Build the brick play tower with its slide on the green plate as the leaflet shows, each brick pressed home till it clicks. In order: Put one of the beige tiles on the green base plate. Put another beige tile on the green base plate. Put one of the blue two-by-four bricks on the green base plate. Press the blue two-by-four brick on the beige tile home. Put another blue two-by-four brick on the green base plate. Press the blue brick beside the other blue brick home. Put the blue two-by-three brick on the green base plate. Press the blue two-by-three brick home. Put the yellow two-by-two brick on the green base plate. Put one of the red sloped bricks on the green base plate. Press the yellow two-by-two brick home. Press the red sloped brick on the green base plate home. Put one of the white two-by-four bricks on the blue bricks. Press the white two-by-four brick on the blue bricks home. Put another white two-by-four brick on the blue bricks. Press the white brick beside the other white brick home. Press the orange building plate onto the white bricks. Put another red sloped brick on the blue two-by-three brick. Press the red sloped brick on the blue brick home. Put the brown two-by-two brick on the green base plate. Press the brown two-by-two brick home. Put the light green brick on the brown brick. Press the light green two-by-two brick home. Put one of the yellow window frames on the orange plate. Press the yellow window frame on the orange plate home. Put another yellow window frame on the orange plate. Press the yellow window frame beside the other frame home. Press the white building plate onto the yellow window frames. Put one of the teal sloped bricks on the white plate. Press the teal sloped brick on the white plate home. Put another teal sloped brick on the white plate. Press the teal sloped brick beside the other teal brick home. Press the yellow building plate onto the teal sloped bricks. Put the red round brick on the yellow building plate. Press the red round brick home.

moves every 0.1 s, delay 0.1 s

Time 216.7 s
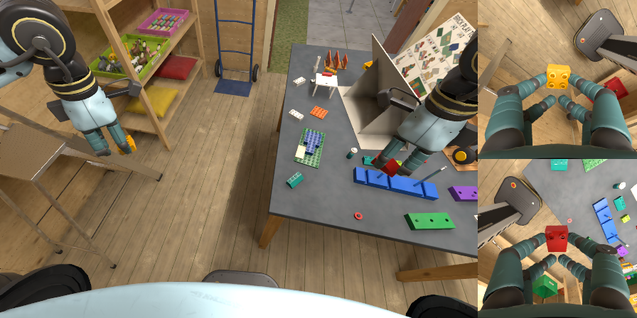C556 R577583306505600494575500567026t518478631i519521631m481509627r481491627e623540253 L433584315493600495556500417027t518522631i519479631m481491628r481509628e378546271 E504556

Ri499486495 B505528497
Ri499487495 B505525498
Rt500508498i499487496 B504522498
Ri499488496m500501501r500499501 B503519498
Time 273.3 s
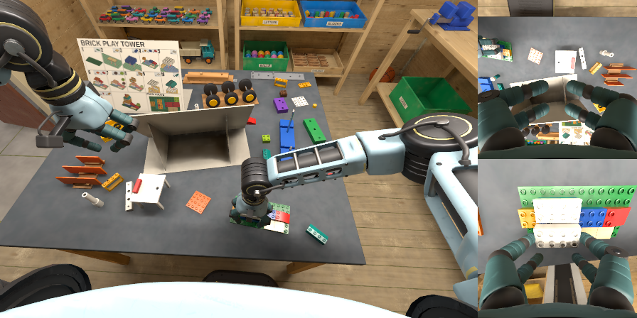C556 R508652299499600492598500481059t518463631i519538631m481530631r481471631e578565299 L433584315502600501400502503021t519519609i519481609m481481609r481519609e377550265 E504556

Rt500507499i500489499m500499500r500501500e497499501
Rt500506499i500491499m500503500r500497500
Rt500505500i500493500m500505501r500495501
Rt500504500m500505501r500495501
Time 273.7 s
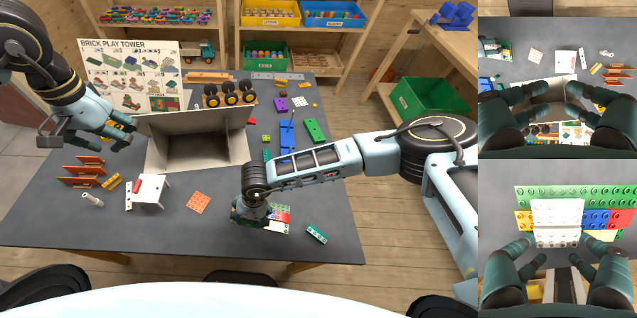C556 R508653299499600492598500481059t518463631i519538631m481527630r481473630e577564299 L433584315502600501400502503021t519519609i519481609m481481609r481519609e377550265 E504556

Ri500494500
Rt500503500i500494500m500503500r500497500
R501500500
R501500501t500505500i500492499m500499500r500501500
R501501500t500507499i500487498m500495499r500505499
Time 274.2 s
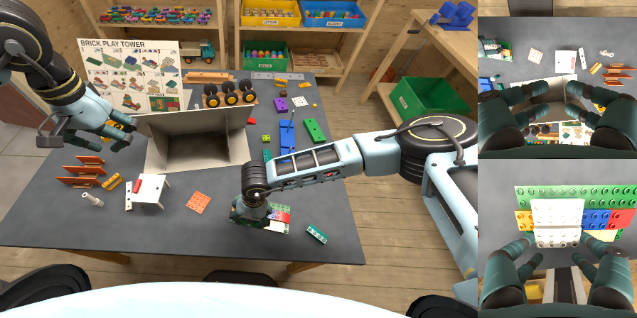C556 R508653299499600492598500481060t518462631i519538631m481532631r481468631e577564299 L433584315502600501400502503021t519519609i519481609m481481609r481519609e377550265 E504556

R501502500t500509499i500484498m500492499r500508499
R501503499i500486498m500494499
Rt500507500i500489499m500499500r500501500
Rt500506499i500491499m500503500r500497500
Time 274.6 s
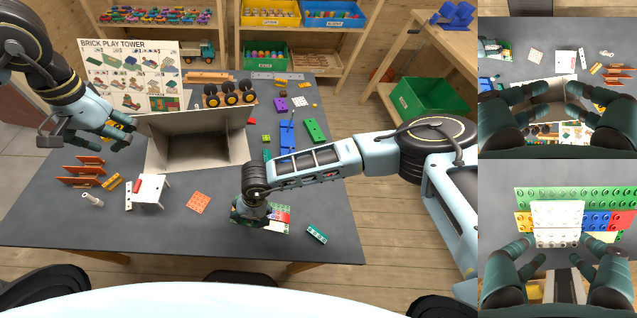C556 R508654299499600492598500481058t518463631i519538631m481526630r481475630e577565299 L433584315502600501400502503021t519519609i519481609m481481609r481519609e377550265 E504556

R501501499t500505500i500493500m500505501r500495501
Rt500504500i500494500m500505501r500495501
Rm500504501r500496501
Ri500494500m500503500r500497500
